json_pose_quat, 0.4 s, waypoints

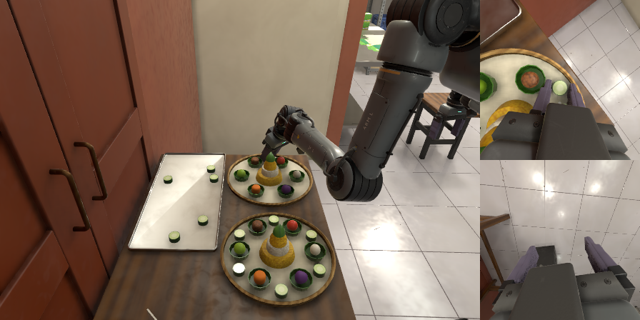R 418 -348 851, 0 0 -100, 0 -100 0, 94. L 459 376 832, 38 20 -90, 46 -89 0, 34. Base. Camera -469 709 1462, 81 -20 -55, -24 -97 0
{"right": {"position": [0.418, -0.348, 0.851], "rotation": [0.000, 1.000, 0.000, 0.000], "gripper": 0.094}, "left": {"position": [0.459, 0.376, 0.832], "rotation": [0.054, -0.947, -0.231, -0.216], "gripper": 0.034}, "base": [0.000, 0.000, 0.000]}

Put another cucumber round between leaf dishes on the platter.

{"left": {"position": [0.458, 0.377, 0.845], "rotation": [0.054, -0.947, -0.232, -0.216], "gripper": 0.044}}
